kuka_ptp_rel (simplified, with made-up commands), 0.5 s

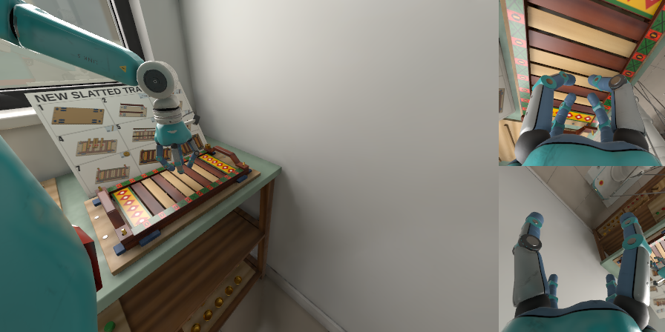R joints 93 30 -51 85 94 -113 -14, 444 -61 395, 0 0 -100, 0 100 0, 126, tips 0 -73 123, 72 0 123, 0 72 123, -72 0 123. L joints 17 90 -43 118 -103 66 7, 309 465 87, 0 1 -100, 87 -48 -1, 30, tips 0 22 123, 22 0 123, 0 -22 123, -22 0 123. Torso joints 535. Base. Head 42 32. Camera 143 60 331, 63 57 -53, 67 -74 0

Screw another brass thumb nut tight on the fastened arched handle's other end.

R: PTP_REL {A1 0.01, A2 0.00, A3 0.01, A4 0.06, A5 0.02, A6 -0.01, A7 0.06}
L: PTP_REL {A1 -0.86, A2 -7.50, A3 0.31, A4 15.82, A5 -10.98, A6 9.83, A7 50.90}
L: GRIP(30.9)
